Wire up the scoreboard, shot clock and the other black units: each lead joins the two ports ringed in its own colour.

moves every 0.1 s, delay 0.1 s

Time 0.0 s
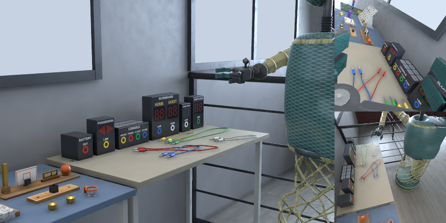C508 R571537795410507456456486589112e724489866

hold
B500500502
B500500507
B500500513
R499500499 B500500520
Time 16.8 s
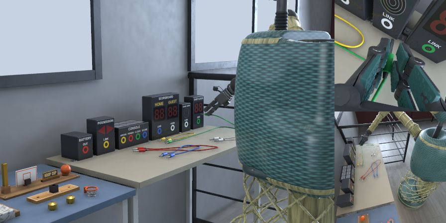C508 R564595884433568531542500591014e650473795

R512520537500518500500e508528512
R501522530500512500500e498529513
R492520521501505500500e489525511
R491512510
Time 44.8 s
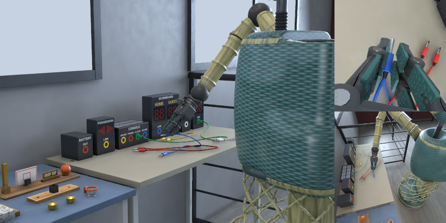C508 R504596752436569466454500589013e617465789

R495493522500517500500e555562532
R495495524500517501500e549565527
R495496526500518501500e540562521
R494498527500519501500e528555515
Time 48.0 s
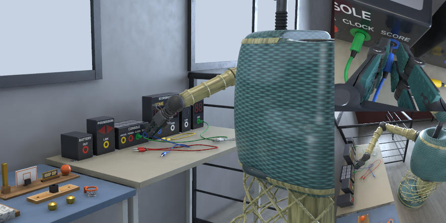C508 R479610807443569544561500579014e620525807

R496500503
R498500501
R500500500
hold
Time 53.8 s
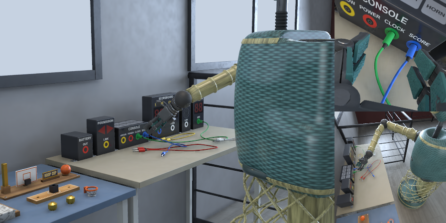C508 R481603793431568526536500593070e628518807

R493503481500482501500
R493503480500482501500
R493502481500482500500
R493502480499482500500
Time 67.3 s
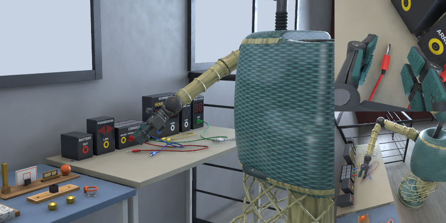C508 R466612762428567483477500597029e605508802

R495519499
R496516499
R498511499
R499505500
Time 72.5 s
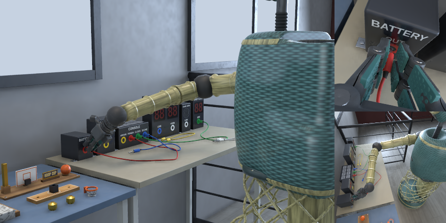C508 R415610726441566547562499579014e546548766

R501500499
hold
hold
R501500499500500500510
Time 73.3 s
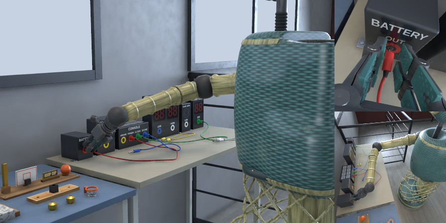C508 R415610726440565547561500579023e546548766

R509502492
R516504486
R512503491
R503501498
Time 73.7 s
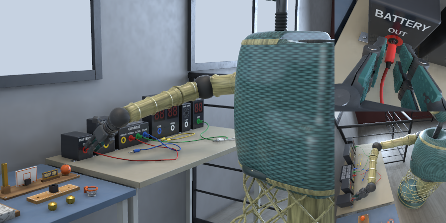C508 R419611723440565547561500579023e547548767

hold
hold
R500500500500500499477
R500500500
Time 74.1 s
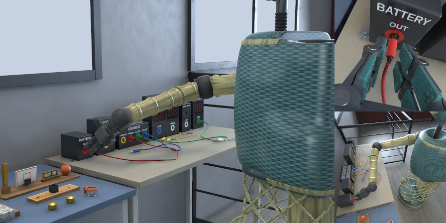C508 R419611722440565547562500579023e547548767

R500500500500500500500
hold
R499499500
R495499503
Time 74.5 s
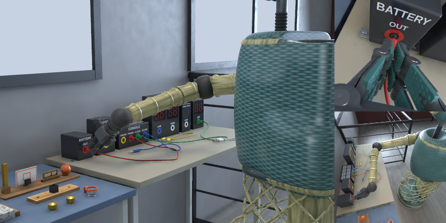C508 R419611722441565547562500579005e547548767

R491499507
R489500509
R489501509
R490501508
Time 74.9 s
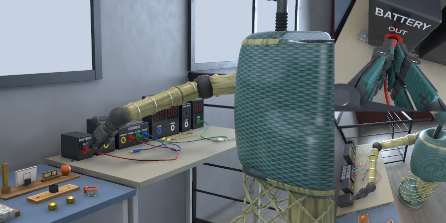C508 R417611724441566547562499579004e546548766

R489500509
R488500510
R489501509
R492501506
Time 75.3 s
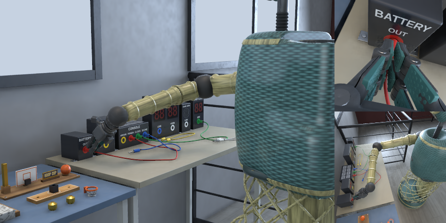C508 R417611724443568546561499579004e546548766

R496501503
R498501501
R500501500
R500501500
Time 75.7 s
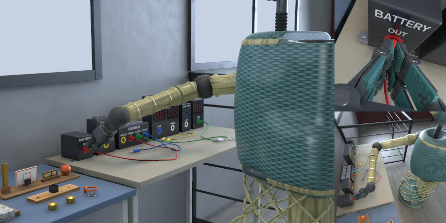C508 R417611724441566547562499579004e546548766

R500501500500500501522
R499500500500500500500
hold
hold
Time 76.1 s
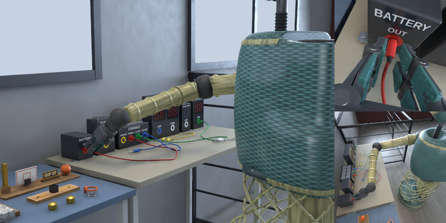C508 R417611724441565547562500579028e546548766

R500500500
hold
hold
R507487496500499500504
R515475493499498500540
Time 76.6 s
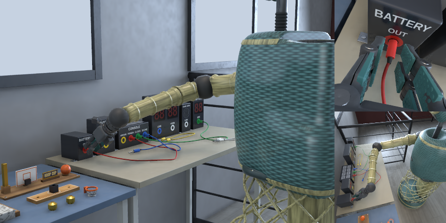C508 R417611724441566547561499579028e546548766

R519472498499492499539
R520477506500485499500
R520482515499482499500
R520485519499481499500
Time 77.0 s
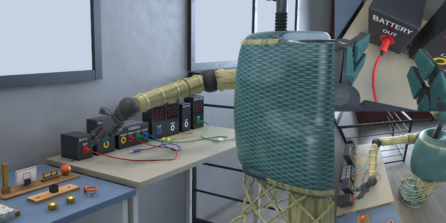C508 R425600724435566537549499587070e554541774

R520488520499480499500
R521490521499480499500e545489530
R521492522499481499500
R521494523500481499500
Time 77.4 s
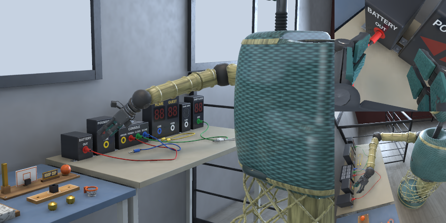C508 R435595734428568514519500598070e575534791

R522495522500481499500
R522497522499481500500
R522498522499481500500
R522500523500481499500
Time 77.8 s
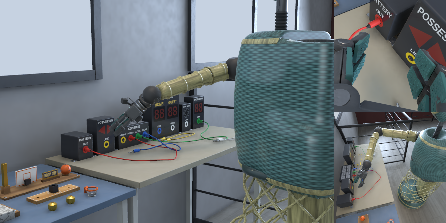C508 R443594743427568496495500600070e587528797

R520501521500482499500
R519502519499484500500e521486506
R518503518499485500500e522500507
R517505518500485500500e525523509
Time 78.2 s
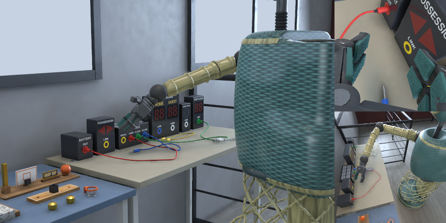C508 R452594751430568478470500595070e599518801

R516506518500484500500
R518510519500483500500
R520512519500481500500
R520514518500481500500
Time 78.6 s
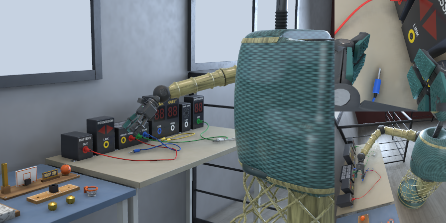C508 R459598760438568462448500586070e609531805

R519515518500481501500
R517515517500483501500
R515514515500487500500
R509509508500493500500
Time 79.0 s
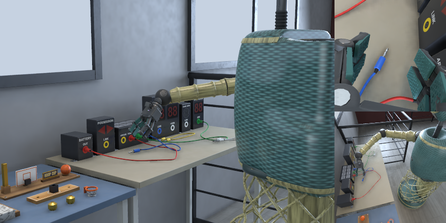C508 R467604768449568447428500569070e615546805

hold
hold
hold
hold
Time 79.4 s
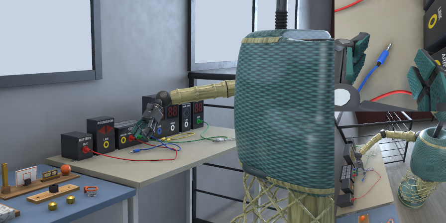C508 R469605769451568445425500566070e616549805

hold
R498503495500507499460
R495506489501514499500
R494508487501517500500
R495510488500517500500
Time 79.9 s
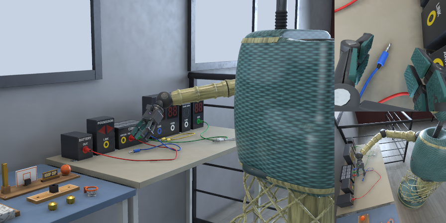C508 R468607767446568451432500574049e616546805

R497514491500511500500
R497518494500505500500
R497520497
R498520498500501500500
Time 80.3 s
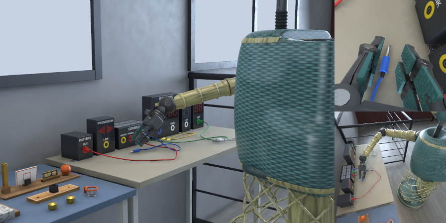C508 R466613763439568460446500584030e616543805

R499514499
R500506500
hold
R500500500
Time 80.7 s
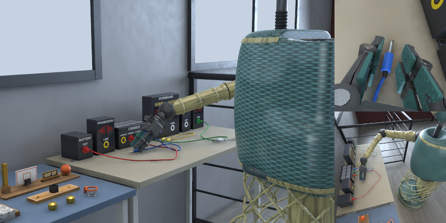C508 R465619762438568461446500584030e615546805

R500500500500500500470
hold
hold
hold
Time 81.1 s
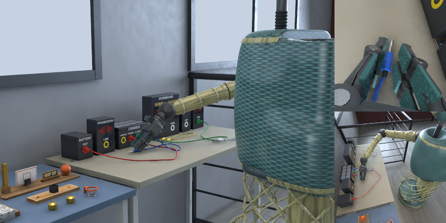C508 R466619763438568461446500584014e615546805

hold
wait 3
R502486497500495500500
R506474493500490501500
R514475486500485501500
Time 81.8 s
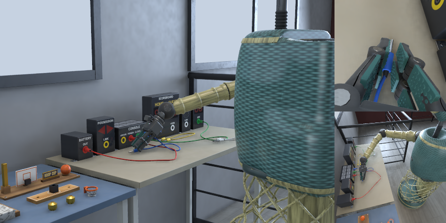C508 R466615762440568458442500582014e616546805

R520484479499482500500
R523490476499480500500
R525493475499480500500
R527495476499480500500
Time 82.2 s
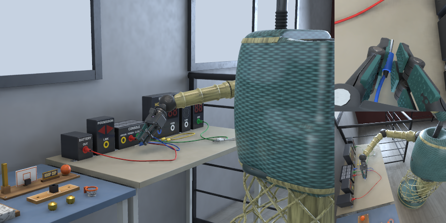C508 R474609755451568445426500567014e619548805

R528495478499480500500
R530498480499480500500
R531500482499480500500
R533502486499479500500
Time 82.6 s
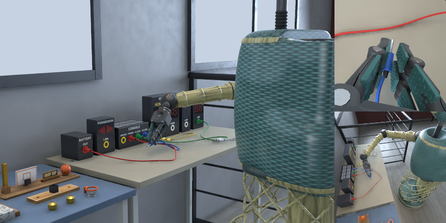C508 R488607745470567432408500540014e622551805

R534503489499479500500
R535505492499480499500
R535506494499480499500
R535507496499480499500
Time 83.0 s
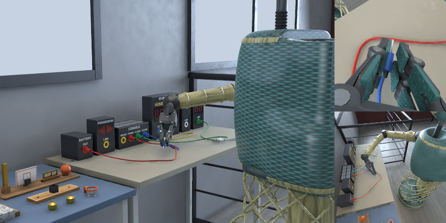C508 R500608741489566426401500515014e624553805

R534508496499480499500
R529512497500482499500
R521516498500485499500
R512520498500489499500
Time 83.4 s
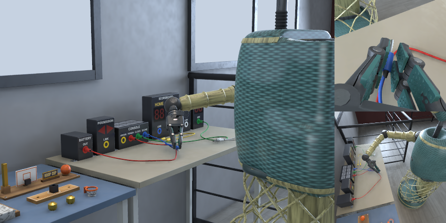C508 R514611740510565425401500487014e625554805

R505521499500493500513
R502514499500496500500
hold
hold
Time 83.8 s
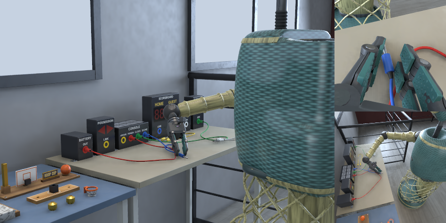C508 R518619740519565426403500475027e622557804

R500499500500500500540
R499485501502500500540
R498470504503500500532
R497466509503500500500
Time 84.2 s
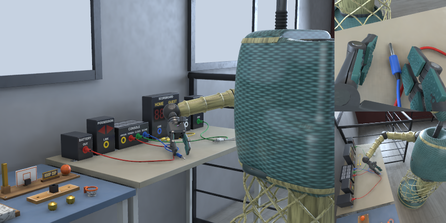C508 R518616740519565427403500475063e622556804

R497474512502500500500
R498485509501500500500e503494502
Re502500501
R500500499500500500500
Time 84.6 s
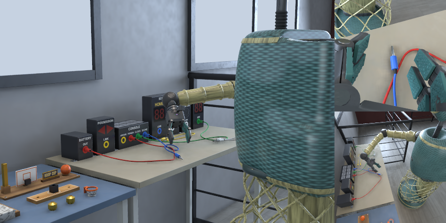C508 R517605744519568429403500475070e623550806

hold
hold
R500500500
hold
hold
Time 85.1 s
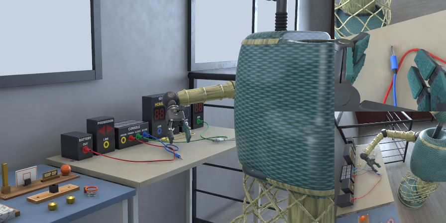C508 R517605744519568429403500475070e623550806

hold
R498492515500507500500
R496485530500514500500
R496481540501517500500
R496482542501518500500
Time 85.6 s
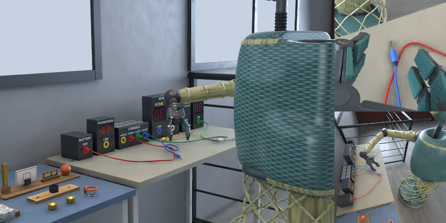C508 R516602750512568428401500485070e627548807

R495483544500519500500
R496486544500519500500
R496489546501519500500
R495492546501519501500
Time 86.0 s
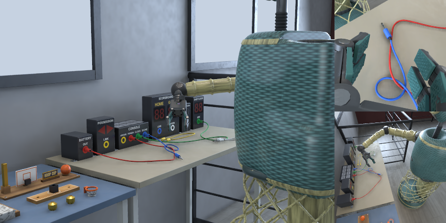C508 R514595769492569428401501512070e638543808

R495495546500519501500
R495499546500519500500
R495503546500519500500
R495506546501519500500
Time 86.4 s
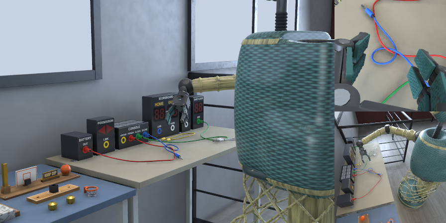C508 R511593790472569433408500539070e645542808

R495510545501519500500
R495513544501519500500
R495518543501519500500
R496520541501519500500e507511498
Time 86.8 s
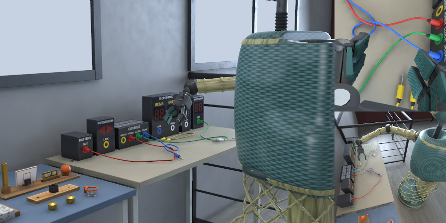C508 R509596810454569444423500563070e649542808

R497519535500516500500e502510499
R497517528500512500500
R497510515
R499504504501502500500
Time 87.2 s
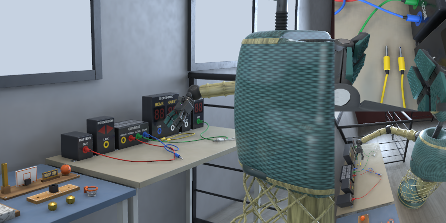C508 R507604825443569455439501579070e650545807

hold
hold
hold
hold
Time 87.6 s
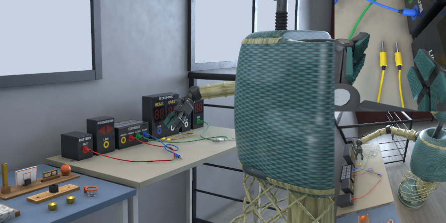C508 R507605827442569457441500580070e650546807

R499500499
R499500498
hold
hold
hold
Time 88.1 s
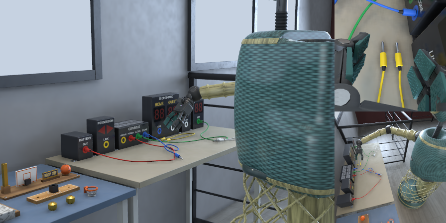C508 R507605826442569457440500580070e650546807

R496509496500499500464
R491518493500498500500
R490522492
R492520493500498500500
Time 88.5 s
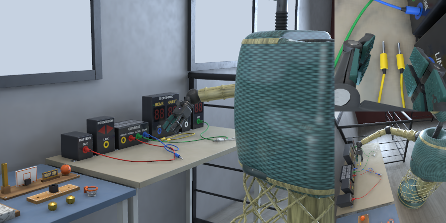C508 R504610825443569456439500579044e648548807

R496519495
R497517497
R498512498
R499505499
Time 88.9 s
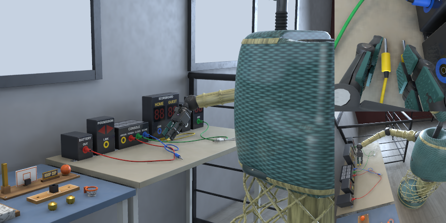C508 R503618823443569455438500578034e645552807

hold
hold
R499500500500500500466
hold
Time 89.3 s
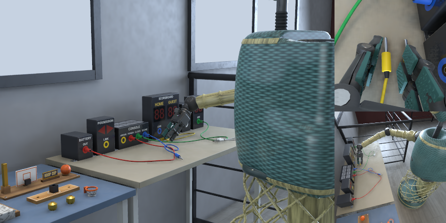C508 R503619823443569455438500578033e645553806

hold
hold
R500499499
hold
